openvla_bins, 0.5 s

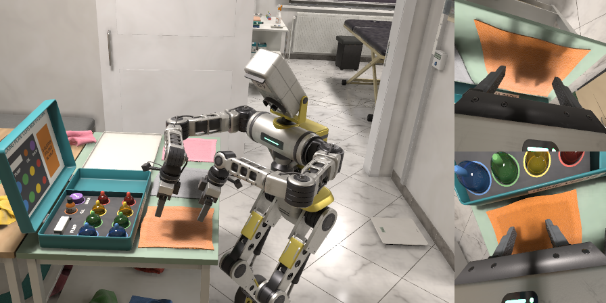R -235 196 1581, -31 86 41, -2 -44 90, 60. L -89 201 1587, -40 83 39, 2 44 -90, 97. Base. Camera 955, 5 -90 -43

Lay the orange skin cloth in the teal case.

120 163 149 127 130 128 140 120 163 147 128 131 127 184 128 128 128
